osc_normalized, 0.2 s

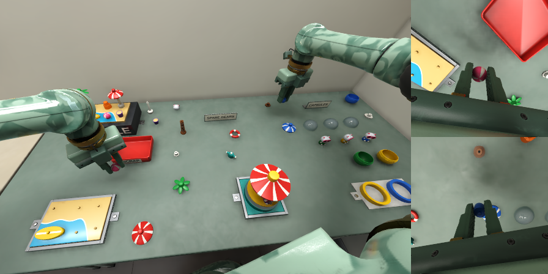R 570 -498 101, 1 1 -100, 0 -100 -1, 17. L 488 138 85, -1 -1 -100, 26 -96 0, 23. Base. Head -20 50. Camera 178 -26 496, 60 -22 -77, -34 -94 0

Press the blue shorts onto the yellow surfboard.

[0.000, 0.000, 0.000, 0.000, 0.000, 0.000, 1.00, 0.040, -0.001, 0.172, 0.000, 0.000, 0.000, 0.98, 0.000, 0.000, 0.000, 0.000, 0.000]
